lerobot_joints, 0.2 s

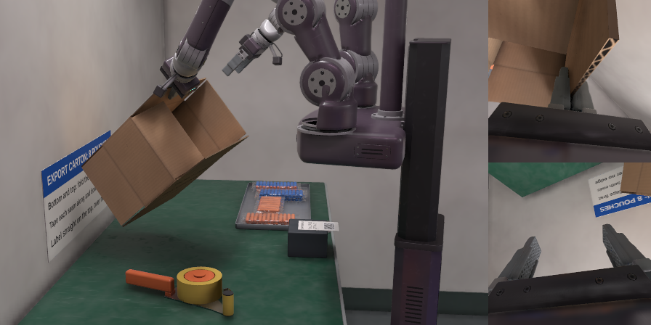R joints 34 1 19 115 -100 -24 76, 475 -362 491, 71 0 -70, 0 100 0, 94. L joints -2 24 2 126 -67 -43 -30, 511 31 462, 56 -65 -51, 65 -3 76, 7. Torso joints 859. Base. Camera -191 1525 658, 31 -92 -23, -95 -32 0
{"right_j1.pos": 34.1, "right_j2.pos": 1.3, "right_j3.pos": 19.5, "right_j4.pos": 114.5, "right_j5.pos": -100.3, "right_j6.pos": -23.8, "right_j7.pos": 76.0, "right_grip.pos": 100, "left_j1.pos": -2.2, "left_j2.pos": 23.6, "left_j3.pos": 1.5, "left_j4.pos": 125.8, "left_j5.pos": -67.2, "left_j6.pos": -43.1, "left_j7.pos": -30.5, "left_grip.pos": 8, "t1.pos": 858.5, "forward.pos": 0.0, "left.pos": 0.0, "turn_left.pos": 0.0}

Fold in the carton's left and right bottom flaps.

{"right_j1.pos": 34.1, "right_j2.pos": 1.2, "right_j3.pos": 19.5, "right_j4.pos": 114.6, "right_j5.pos": -100.3, "right_j6.pos": -23.9, "right_j7.pos": 75.9, "right_grip.pos": 100, "left_j1.pos": -3.4, "left_j2.pos": 30.6, "left_j3.pos": -5.0, "left_j4.pos": 115.5, "left_j5.pos": -90.9, "left_j6.pos": -37.2, "left_j7.pos": 3.0, "left_grip.pos": 0, "t1.pos": 858.6, "forward.pos": 0.0, "left.pos": 0.1, "turn_left.pos": 0.0}
